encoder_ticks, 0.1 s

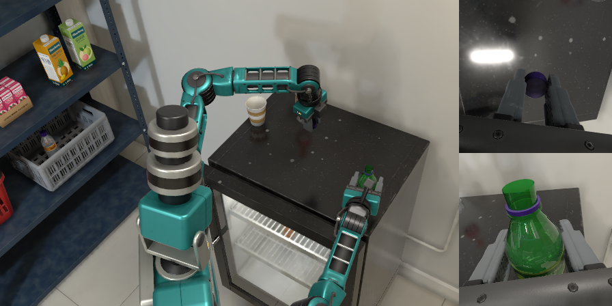R joints 62 -21 -70 40 -120 11 -11, 573 314 96, 50 84 -22, 86 -52 0, 59. L joints -35 113 37 90 -84 86 141, 452 492 193, 11 21 -97, 79 58 21, 26. Torso joints 205. Camera 159 -593 1230, 2 70 -71, 98 -14 -11
2749,1804,1254,2498,688,2168,1926,59,1647,3338,2470,3070,1088,3030,3652,26,205

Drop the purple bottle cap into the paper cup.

2750,1803,1252,2496,693,2166,1923,51,1708,3245,2437,3076,1007,3056,3588,16,205
